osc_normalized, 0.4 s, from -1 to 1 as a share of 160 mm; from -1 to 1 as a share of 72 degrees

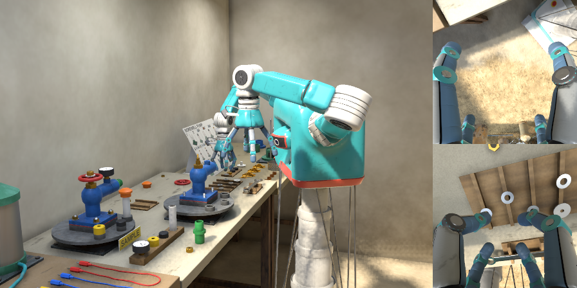R 316 -359 104, 1 3 -100, -99 -13 -1, 48, tips 0 -32 123, 30 0 123, 0 30 123, -30 0 123. L 304 402 328, 0 0 -100, 0 -100 0, 126, tips 0 73 123, 73 0 123, 0 -73 123, -73 0 123. Base. Camera 481 1699 605, -6 -98 -19, -100 7 -2

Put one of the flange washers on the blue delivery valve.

[-0.083, -0.267, -0.294, -0.011, 0.017, 0.016, 0.59, 0.000, 0.039, 0.005, 0.025, 0.000, 0.010, 0.000, 0.027, 0.009, -0.029, 0.000, 0.010, 0.000, 0.000, 0.000, 0.000, 0.000, 0.000, -1.00, 0.000, 0.000, 0.000, 0.000, 0.000, 0.000, 0.000, 0.000, 0.000, 0.000, 0.000, 0.000, 0.000, 0.000, 0.000]
